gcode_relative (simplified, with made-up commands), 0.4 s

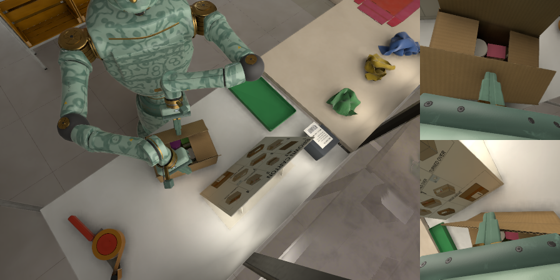R 625 -10 944, 20 42 -89, 7 -91 -41, 0. L 444 7 905, 55 -12 -83, -7 -99 10, 0. Base. Camera 850 -48 1765, -35 18 -92, 35 93 5

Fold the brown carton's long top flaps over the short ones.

T1 G91 G1 X-48.7 Y1.3 Z-2.6 A0.0 B5.4 C0.2 S0.0
T2 G91 G1 X3.1 Y-0.3 Z-8.4
